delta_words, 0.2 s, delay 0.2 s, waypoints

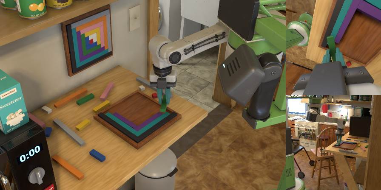R 83 853 1110, 8 99 -8, -98 9 17, 19. Base. Camera 1921, 0 60 80, 100 0 0

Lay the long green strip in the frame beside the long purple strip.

R left 61 down 4 near 30 cw 26 tipright 6 close 19 B500500500
